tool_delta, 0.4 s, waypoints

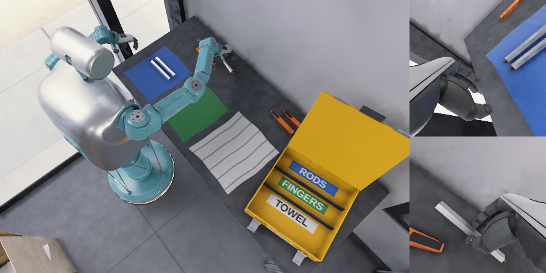R 52 1288 1005, 0 100 0, 87 0 49, 14, tips 15 32 124, 21 60 125, 4 61 125. L -467 1255 1063, -1 100 1, -71 0 -71, 36, tips 15 -21 124, 21 -72 125, 4 -72 125. Base. Camera 1339, -4 92 39, 100 4 0

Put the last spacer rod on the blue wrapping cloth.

R552364471500500491486t501513496i499491497m500496498 L500500500500500500501t500501500i500500500m500500500 B500500500
